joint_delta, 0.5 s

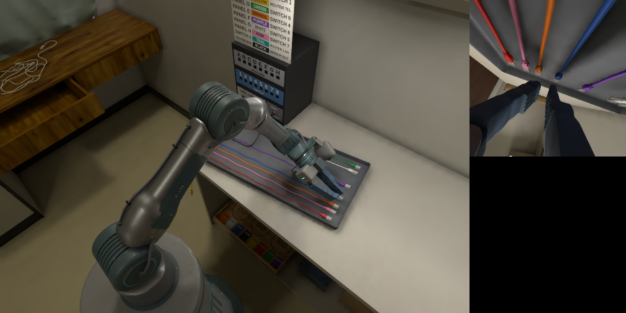R joints 2 50 96 -78 59 135, 635 -231 804, 10 -84 -54, 98 17 -7, 15. Torso joints 73. Base. Camera 61 -424 1681, 40 50 -77, 70 -71 -9

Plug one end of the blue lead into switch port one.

R509479531426448613501
